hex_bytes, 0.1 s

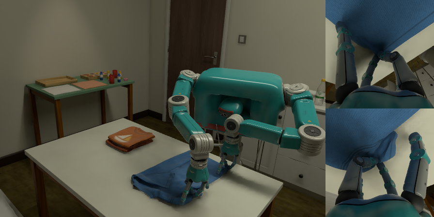R 142 627 822, -3 100 -1, 70 1 -71, 0, tips 0 -13 121, 76 0 122, 0 -1 123, -75 0 122. L 318 633 1039, -1 100 2, -70 -2 71, 0, tips 0 3 122, 81 0 120, 0 -7 124, -75 0 122. Base. Camera 655, 1 33 94, 100 -3 0

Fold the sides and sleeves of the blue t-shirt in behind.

8018047C17E87F97FFFFF80080080080080080080080080080080080080680D7E480B80E808FFF800800800800800800800800800800800800800800800
